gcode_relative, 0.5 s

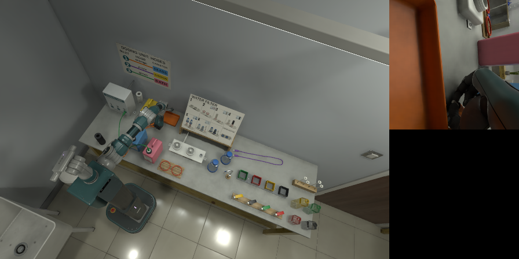R 85 -637 0, 42 29 -86, -69 72 -10, 0, tips 18 37 105, 19 54 107, 6 44 65, -10 40 58, -21 39 53. Base. Camera -491 28 1631, 15 -44 -88, -87 -48 9

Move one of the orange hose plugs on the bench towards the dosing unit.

G91 G1 X-18.5 Y25.7 Z19.3 A-14.5 B-1.4 C16.1 S0.0
M100 (thumb) -1.1 -3.5 1.9
M100 (index) -1.0 2.4 2.1
M100 (middle) 0.0 1.0 -1.5
M100 (ring) -0.9 0.7 -0.7
M100 (little) -0.4 1.2 -1.1
